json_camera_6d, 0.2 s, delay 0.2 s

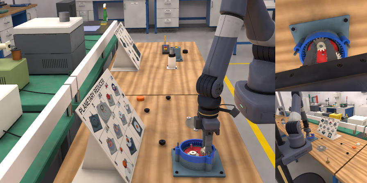R 238 191 1124, 4 93 36, 7 36 -93, 23. Base. Camera 655, -3 -93 -36
{"arm": {"position": [0.238, 0.191, 1.124], "rotation": [0.997, -0.059, 0.055, 0.072, 0.355, -0.932], "gripper": 0.023}, "base": [0.000, 0.000, 0.000]}

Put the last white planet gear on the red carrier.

{"arm": {"position": [0.237, 0.184, 1.122], "rotation": [0.997, -0.058, 0.055, 0.072, 0.355, -0.932], "gripper": 0.036}, "base": [0.000, 0.000, 0.000]}
